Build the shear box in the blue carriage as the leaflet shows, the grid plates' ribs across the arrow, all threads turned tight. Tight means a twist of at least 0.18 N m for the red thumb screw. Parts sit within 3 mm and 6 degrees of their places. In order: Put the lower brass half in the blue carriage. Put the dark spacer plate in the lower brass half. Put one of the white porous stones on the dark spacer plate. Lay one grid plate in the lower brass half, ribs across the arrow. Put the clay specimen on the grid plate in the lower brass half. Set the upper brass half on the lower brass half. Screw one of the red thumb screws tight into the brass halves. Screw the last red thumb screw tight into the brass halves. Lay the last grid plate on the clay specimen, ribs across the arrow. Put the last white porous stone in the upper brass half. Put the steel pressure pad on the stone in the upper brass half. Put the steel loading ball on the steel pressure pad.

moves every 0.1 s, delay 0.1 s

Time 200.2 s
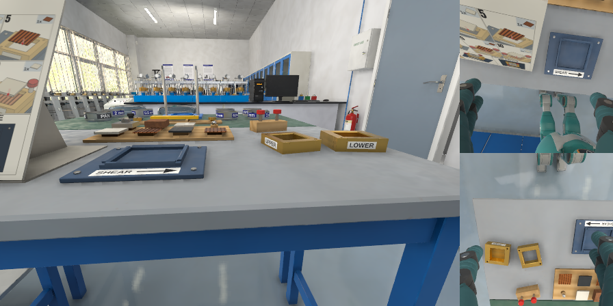C517 R528455309500600500401500488126t500425646i512574647m488574647e595419285 L430457321500600500599500514126t500575645i512426647m488426647e388420264 E491517

hold
R500498500e500502503 L500497500
R500492499e499503508 L500491499e498502505
R500484499501500500500e498500511 L501484499501500500500e497501508
R500478499e497494509 L500478499e498494506
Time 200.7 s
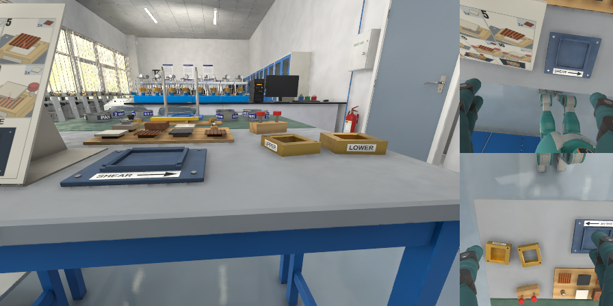C517 R528454309499600500401499488126t500425646i512574647m488574647e595422286 L430456321500600500599500514126t500575645i512426647m488426647e387422265 E491517

R500473499e495490508 L500472499e502488505
R501472499501500500500e494487506 L500472499e503485504
R500473499e496484502 L501474499501500500500e503482501
R500476499e497482499 L500476499e503481499
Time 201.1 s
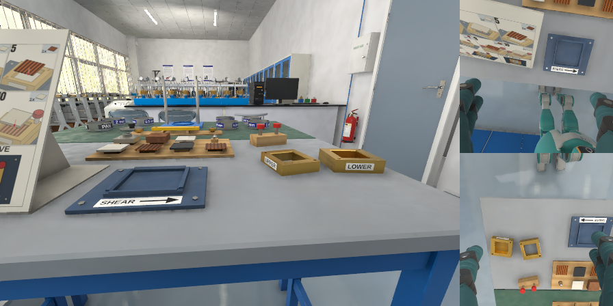C517 R528452307499600502401499488126t500425646i512574647m488574647e593428288 L430454319500600501599500514126t500575645i512426647m488426647e388427265 E491517

R500478499e497483498 L500478499e504481498
R500481499e498484498 L500480499e504482498
R500480499501500500500e498483497 L501479499e505481497
R500478499e497481495 L501478499e506479495
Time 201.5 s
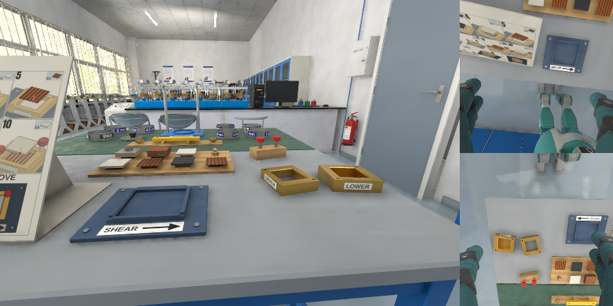C517 R528454305499600502401499488126t500425646i512574647m488574647e592431286 L431455317500600502599500514126t500575645i512426647m488426647e390430263 E491517

R500481500e497483494 L500481500e506481495
R500484500e496484493 L500484501e507485495
R500484501e497483491 L500484501e509484494
R499487502499500500500e496483488 L499489502e511484493
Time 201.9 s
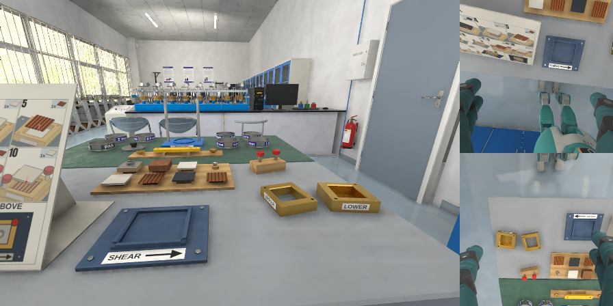C517 R529457304499600503401500488126t500425646i512574647m488574647e591436283 L431458316500600502599500514126t500575645i512426647m488426647e393434260 E491517

R499496504498500500500e496489490 L499499504499500500500e511492496
R499504505498500500500e498497496 L500505505498500500500e508501502
R500507505498500499500 L500508504
hold
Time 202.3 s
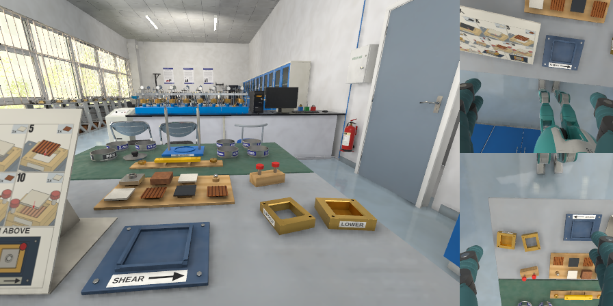C517 R529465305500600499401500488126t500425646i512574647m488574647e590440279 L431468317500600499599500514126t500575645i512426647m488426647e397440259 E491517

hold
hold
E503502
E520516
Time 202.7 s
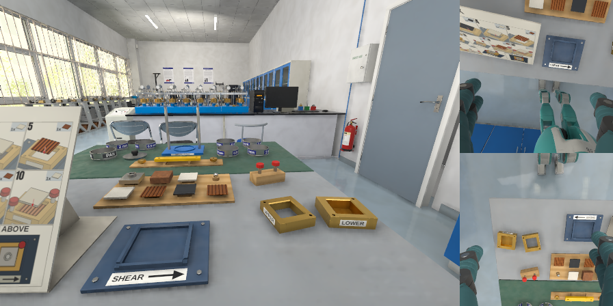C517 R529464305500600500401500488126t500425646i512574647m488574647e590439279 L431466317500600500599500514126t500575645i512426647m488426647e397439259 E491517

E545536
E564551
E562550
E542534
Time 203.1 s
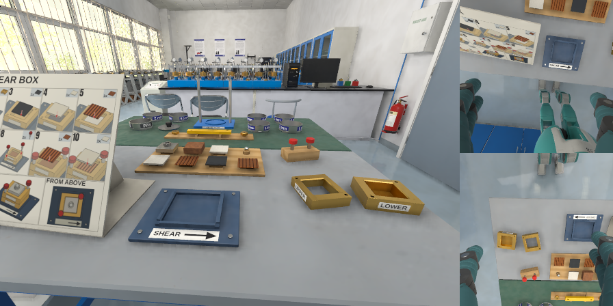C525 R543460298500600499400500506126t500425646i512574647m488574647e598436261 L449462328500600500600500495126t500575645i512426647m488426647e405435277 E502525

hold
hold
hold
hold
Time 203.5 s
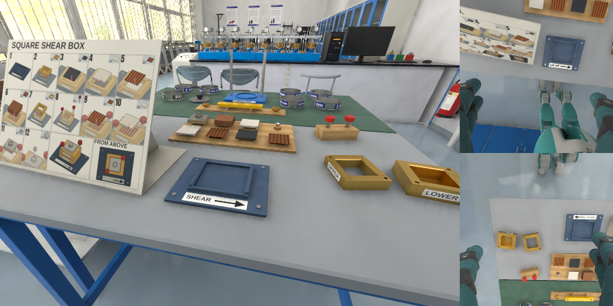C530 R550458293500600500401500517126t500425646i512574647m488574647e601433250 L460460332500600500599500485126t500575645i512426647m488426647e411433286 E508530

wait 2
B501501501
B508504507
B519510518
B531517529
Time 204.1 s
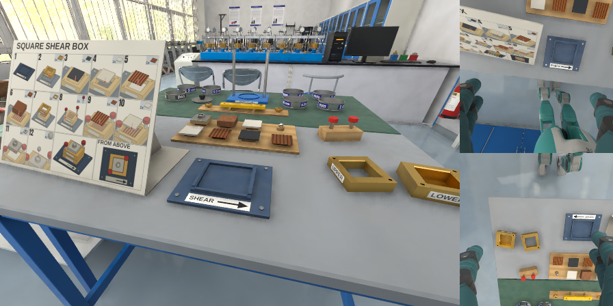C530 R550458293500600500401500517126t500425646i512574647m488574647e601434250 L460460332500600500599501485126t500575645i512426647m488426647e411433287 E508530

B541523538
B548527545
R498499501 B552529549
B554530551
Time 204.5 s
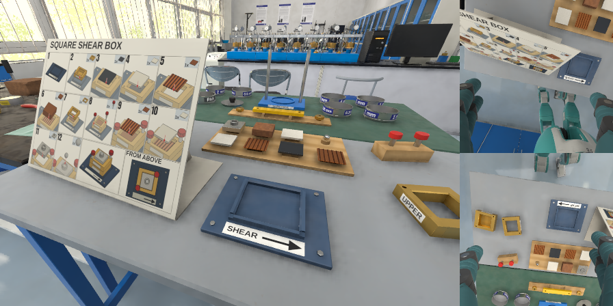C530 R550458293500600500401500517126t500425646i512574647m488574647e601433250 L460460332500600500599500485126t500575645i512426647m488426647e411433286 E508530

B552530549
B548528546
B542524540
B533518531
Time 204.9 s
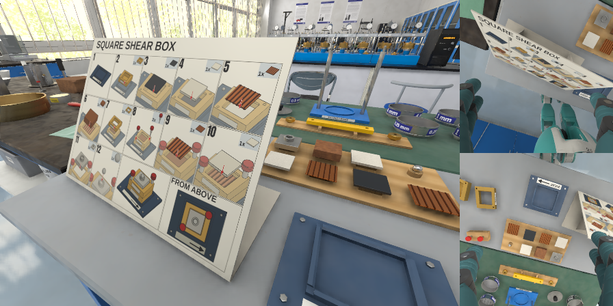C530 R550458293500600499401500517126t500425646i512574647m488574647e603433246 L460460332500600500599500485126t500575645i512426647m488426647e413433284 E508530

B523512521
L502498496 B511506511
hold
hold
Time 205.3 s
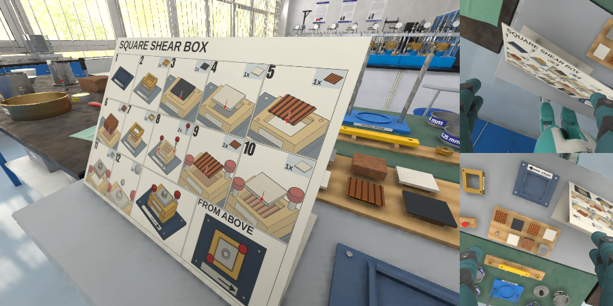C530 R550458293500600499401500517126t500425646i512574647m488574647e601433250 L460460332500600500599500485126t500575645i512426647m488426647e411433286 E508530

hold
hold
hold
hold
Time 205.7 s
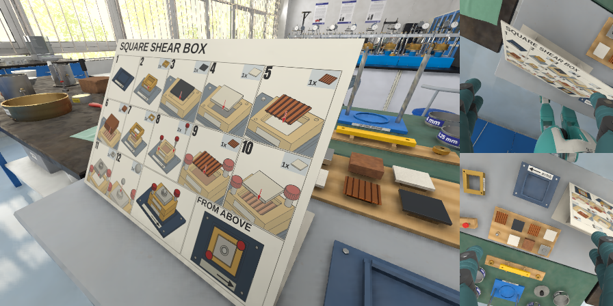C530 R550458293500600500401500517126t500425646i512574647m488574647e601433250 L460460332500600500599500485126t500575645i512426647m488426647e411433286 E508530

hold
hold
hold
E499500
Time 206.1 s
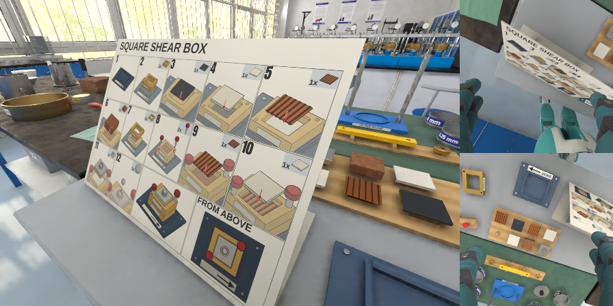C530 R550458293500600500401500517126t500425646i512574647m488574647e601433250 L460460332500600500599500485126t500575645i512426647m488426647e411433286 E508530

E489500
E464502
E431504
E399505
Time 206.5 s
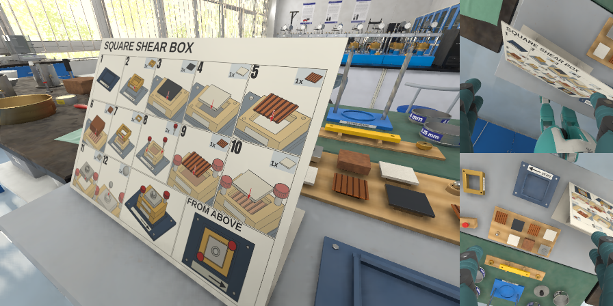C530 R544458297500600500400500509126t500425646i512574647m488574647e599433259 L451460329500600500600500493126t500575645i512426647m488426647e406433279 E503530

E376507
E366507
E371507
E391506
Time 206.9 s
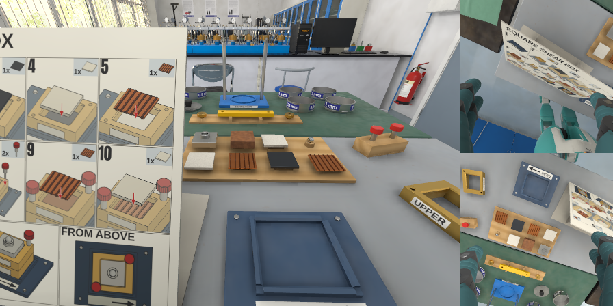C532 R503457312500600500409500458126t500425646i512574647m488574647e569433306 L406459294500600500590500543126t500575645i512426647m488426647e392432228 E474532

E422504
hold
hold
hold
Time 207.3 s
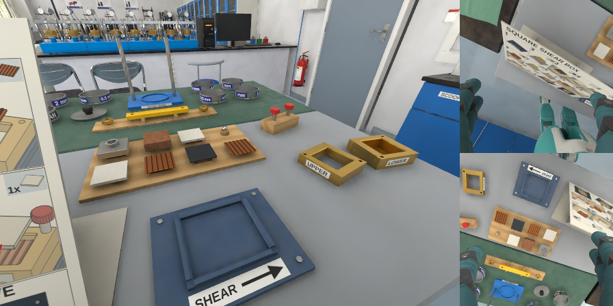C533 R475457310500600500428500431126t500425646i512574647m488574647e539432326 L389459262500600500571500570126t500575645i512426647m488426647e396432195 E455533

hold
hold
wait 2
R506504502500501500500t500505500i500495500m500495500e510498501
R513510505500502500500e522494501
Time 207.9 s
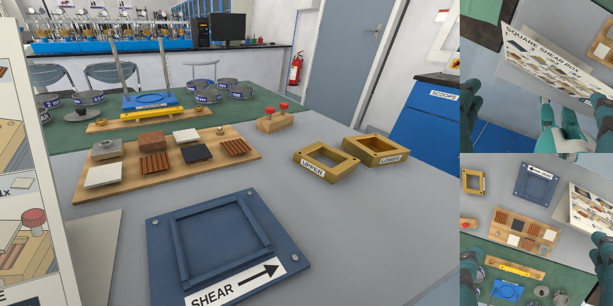C533 R474457310500600500428500430126t500425646i512574647m488574647e538432326 L388459260500600500570500571126t500575645i512426647m488426647e397432194 E454533

R524518509500503500500e536494502
R533525512500504500500t500504500i500496500m500496500e547496501
R538530514500506500500i500496500m500496500e550503501
R540530514500506500500t500503500
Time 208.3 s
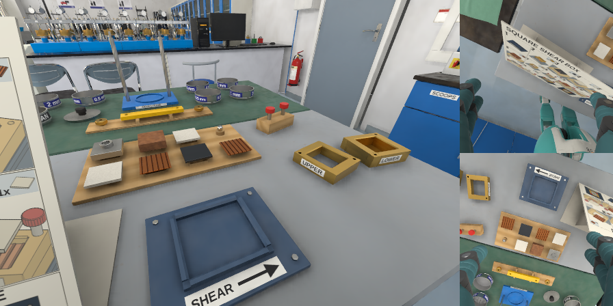C533 R485465314500600500425500434118t500432646i512567647m488567647e552430327 L388459260500600500570500571126t500575645i512426647m488426647e397432194 E454533

R541533515499506500500t500502501
R540531515499506500500t500514503i500489502m500489502
R540531515500506500500t500503501i500497501m500497501
R540531515500506500500t500513502i500489502m500489502
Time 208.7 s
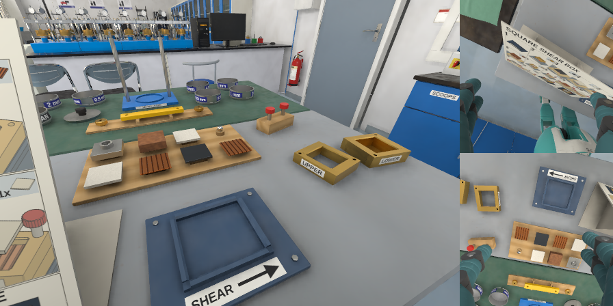C533 R503479320500600499419499441104t500439648i512561648m488561648e574436326 L388459260500600500570500571126t500575645i512426647m488426647e397432193 E454533

R541531515500506500500t500494497i500505498m500505498
R541532515500506500500
R540532514500505500500
R540531514500505499500t500496499i500504499m500504499
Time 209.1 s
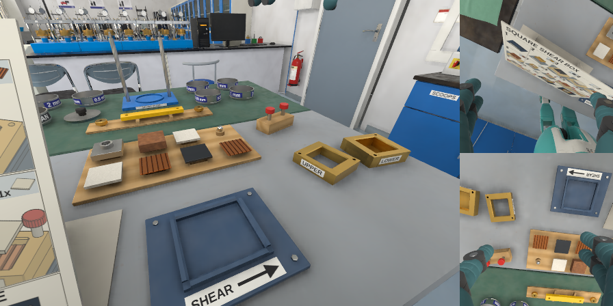C533 R523495327499600500414499450110t500436646i512563647m488563647e597440315 L388459260500600500570500571126t500575645i512426647m488426647e397432193 E454533

R540531515500506499500
R541531515500506500500
R541531515500506500500
R540531515500506500500
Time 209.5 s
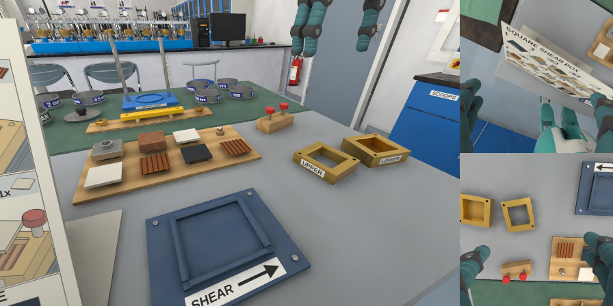C533 R539507332500600500410500456113t500434645i512564646m488564646e607440306 L388459260500600500570500571126t500575645i512426647m488426647e397432193 E454533

R540532515501506500500
R540532515501506500500e513499482
R540531515500506500500
R540531515500506500500
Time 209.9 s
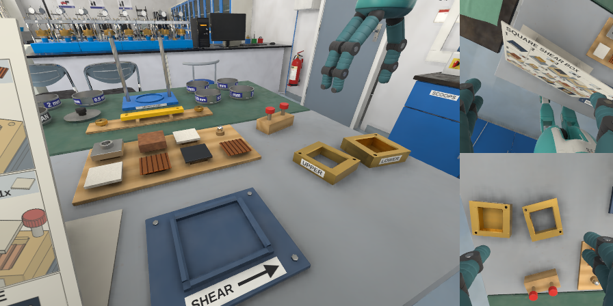C533 R559522339500600500406500465113t500434645i512564646m488564646e615438296 L388459260500600500570500571126t500575645i512426647m488426647e397432194 E454533

R541531515500506500500
R540531515501506500500
R536529513501505500500
R530526511500504500500
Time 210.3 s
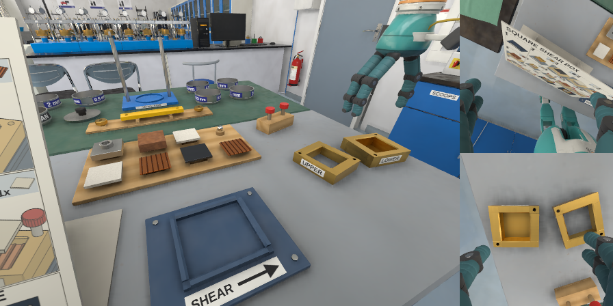C533 R575534344500600500404500473113t500434645i512564646m488564646e616438294 L388459260500600500570500571126t500575645i512426647m488426647e397432194 E454533

R521520508500503500500
R512513505
R505506501501501499500
hold
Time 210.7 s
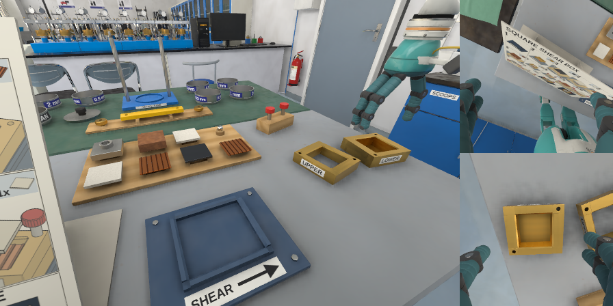C533 R583542347500600500403500476113t500434645i512564646m488564646e615438296 L388459260500600500570500571126t500575645i512426647m488426647e397432194 E454533

R500499500500500500500
hold
hold
R499507500
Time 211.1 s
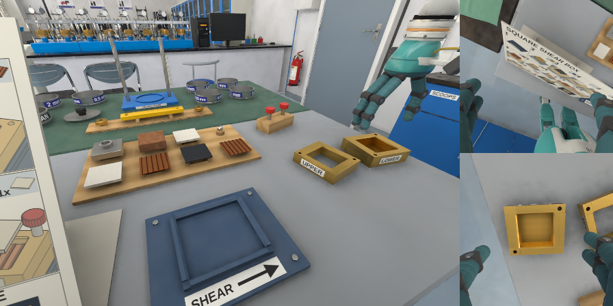C533 R583542347500600500403500476113t500434645i512564646m488564646e615438296 L388459260500600500570500571126t500575645i512426647m488426647e397432194 E454533

R499514499
R501522499500501500500
R502527500
R501528500
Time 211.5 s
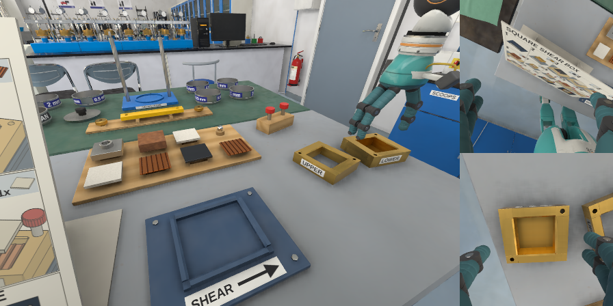C533 R583549346500600500403500477113t500434645i512564646m488564646e613440299 L388459260500600500570500571126t500575645i512426647m488426647e397432194 E454533

R500524500
R500516500
R501509500
hold
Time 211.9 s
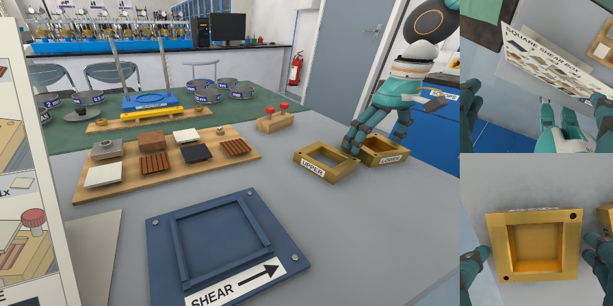C533 R584558346500600500403500477113t500434645i512564646m488564646e610443305 L388459260500600500570500571126t500575645i512426647m488426647e397432194 E454533

hold
R499500500
Rt500510500i500491500m500491500
R499500500499500500500t500513500i500488500m500488500
Rt500512500i500488500m500488500
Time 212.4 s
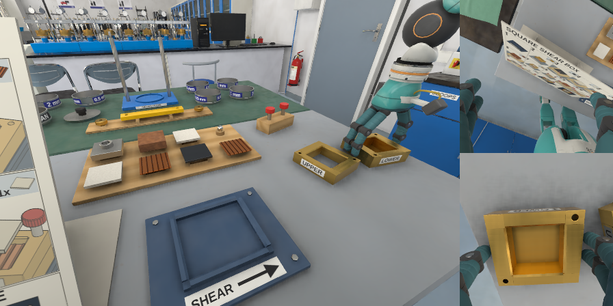C533 R584559346500600500403500477104t500439646i512560647m488560647e610443305 L388459260500600500570500571126t500575645i512426647m488426647e397432194 E454533

Rt500505500i500495500m500495500
Rt500508502i500491501m500491501
Rt500523501i500480501m500480501
Rt500536498i500470499m500470499
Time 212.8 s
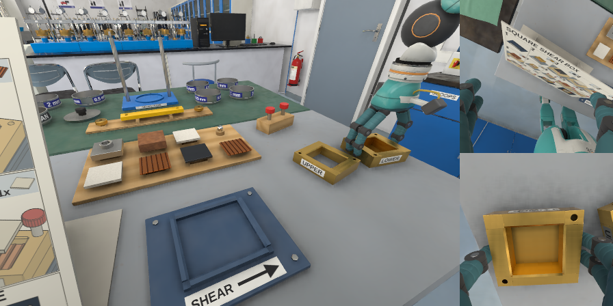C533 R583558346500600499403500477095t500443646i512555647m488555647e610443306 L388459260500600500570500571126t500575645i512426647m488426647e397432194 E454533

R501500500
Rt500539495i500468497m500468497
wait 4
R501495500
R500490499
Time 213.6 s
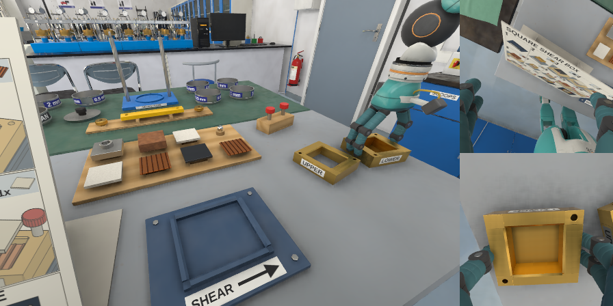C533 R583558346500600499403500477093t500444646i512554647m488554647e610443305 L388459260500600500570500571126t500575645i512426647m488426647e397432194 E454533

R494482497501500501500
R487475493
R479475487501499500500t500537496i500469498m500469498e509495487
R471474481500498500500
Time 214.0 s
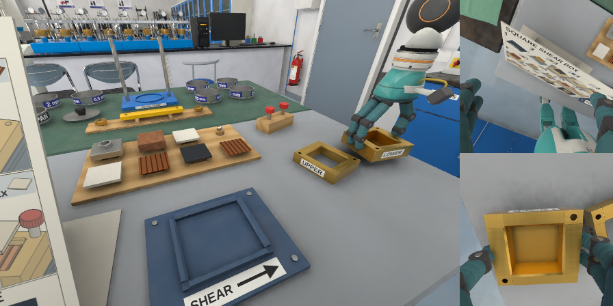C533 R580552344500600500403500477093t500444646i512554647m488554647e611441302 L388458260500600500570500571126t500575645i512426647m488426647e397432193 E454533

R466477479500498500500
R465482477500498499500
R463487476500498500500
R463489476500498500500
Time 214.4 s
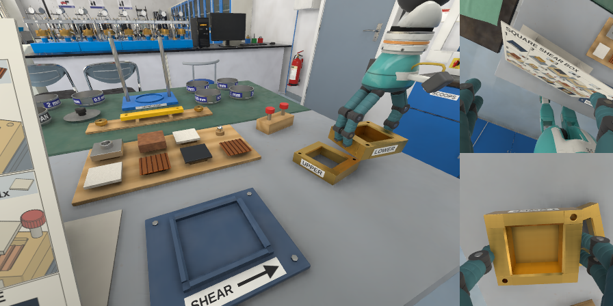C533 R563545334500600501403500474093t500444646i512554647m488554647e612440301 L388459260500600500570500571126t500575645i512426647m488426647e397432193 E454533

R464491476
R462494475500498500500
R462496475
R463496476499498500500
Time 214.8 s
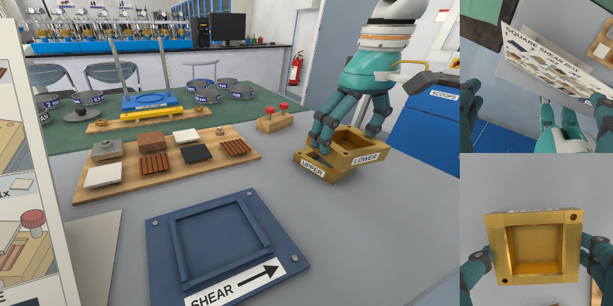C533 R549544325500600501404500472093t500444646i512554647m488554647e609442306 L388459260500600500570500571126t500575645i512426647m488426647e397432193 E454533

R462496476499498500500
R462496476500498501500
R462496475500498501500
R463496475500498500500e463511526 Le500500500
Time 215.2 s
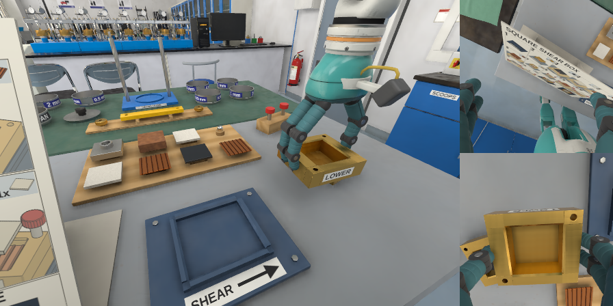C533 R532544315500600500405500469093t500444646i512554647m488554647e599447316 L388459260500600500570500571126t500575645i512426647m488426647e397432193 E454533

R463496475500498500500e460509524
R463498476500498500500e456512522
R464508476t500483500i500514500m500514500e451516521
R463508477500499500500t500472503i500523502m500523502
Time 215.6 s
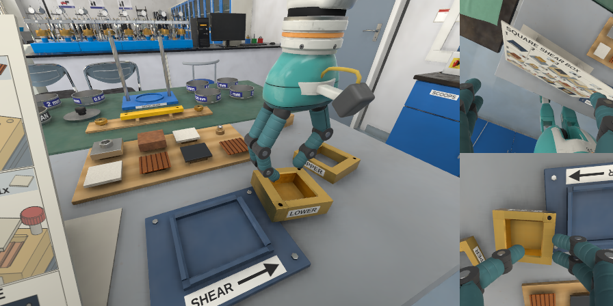C533 R515543305500600501406500466030t500478642i512526645m488526645e582452328 L388459260500600500570500571126t500575645i512426647m488426647e397432194 E454533

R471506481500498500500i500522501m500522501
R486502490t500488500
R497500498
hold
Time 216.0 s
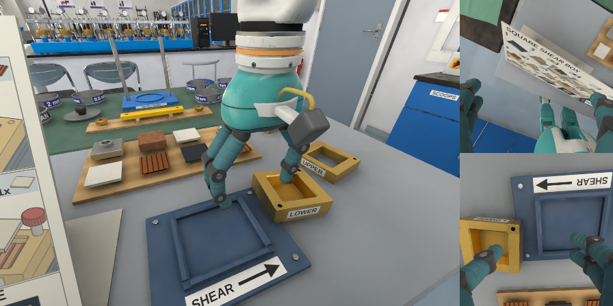C533 R506545299500600501406500465082t500450646i512549647m488549647e565457333 L388459260500600500570500571126t500575645i512426647m488426647e397432194 E454533

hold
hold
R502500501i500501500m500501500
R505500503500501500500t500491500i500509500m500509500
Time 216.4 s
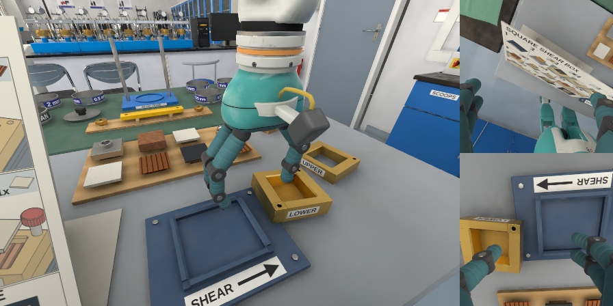C533 R506545299500600500406500465084t500449645i512550647m488550647e565457333 L388459260500600500570500571126t500575645i512426647m488426647e397432194 E454533

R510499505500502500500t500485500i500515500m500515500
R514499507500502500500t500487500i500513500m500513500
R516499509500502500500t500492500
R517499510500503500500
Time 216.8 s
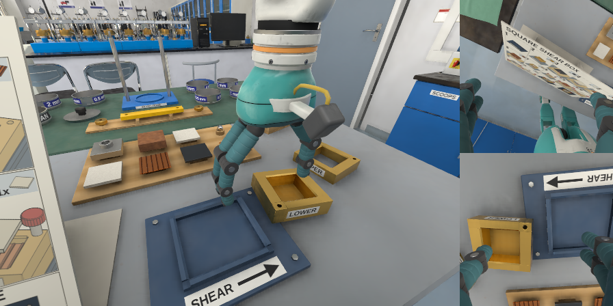C533 R511545301500600501406500467110t500436646i512563647m488563647e571456332 L388459260500600500570500571126t500575645i512426647m488426647e397432194 E454533

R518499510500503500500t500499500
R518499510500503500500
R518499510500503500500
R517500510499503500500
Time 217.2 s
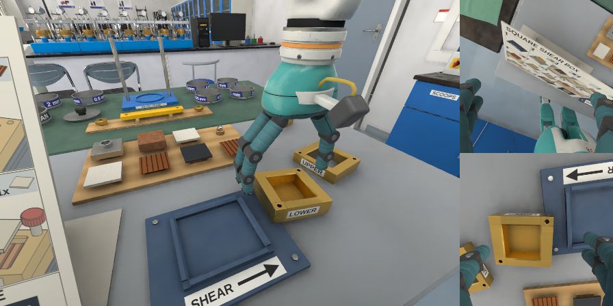C533 R519544306500600501404500472113t500434646i512564647m488564647e583453327 L388459260500600500570500571126t500575645i512426647m488426647e397432194 E454533

R515501508499503500500
R513502507
R509503505500501499500
R504503503
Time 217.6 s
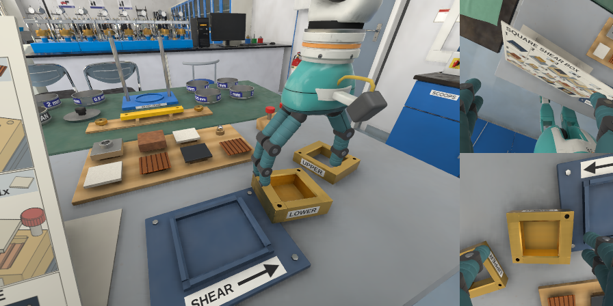C533 R525545309500600500403500475113t500434646i512564647m488564647e589451324 L388459260500600500570500571126t500575645i512426647m488426647e397432194 E454533

R501502501
hold
hold
R499502500500501502500
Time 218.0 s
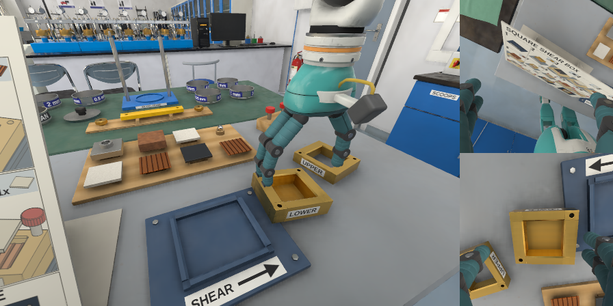C533 R525546310500600500403500475113t500434646i512564647m488564647e589451324 L388459260500600500570500571126t500575645i512426647m488426647e397432194 E454533

R497506501499501503500
R496510502498500505500
R495513502498500506500
R496515501499500504500
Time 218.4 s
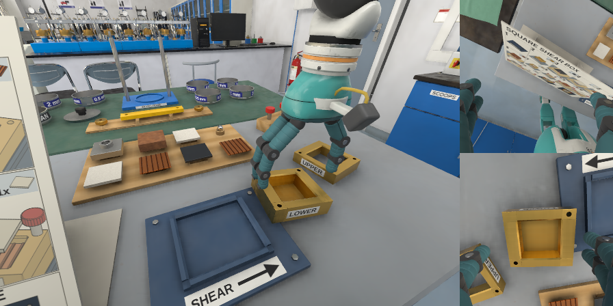C533 R524550310494600498403493476113t500434646i512564647m488564647e590452324 L388459260500600500570500571126t500575645i512426647m488426647e397432194 E454533

R497515500499500502500
R498514500
R499513500
R499509500
